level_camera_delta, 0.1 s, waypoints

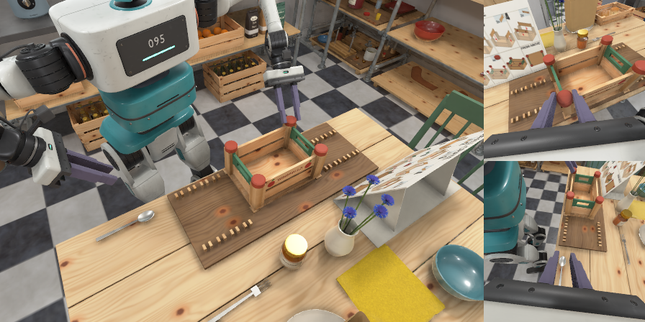R -325 560 422, 49 82 30, 52 0 -86, 27. L 175 643 728, 20 71 -67, -96 0 -28, 40. Base. Camera 801, 1 77 64, 100 -1 0

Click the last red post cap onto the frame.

R501499500499500500500 L500498500500501500490 B500500500
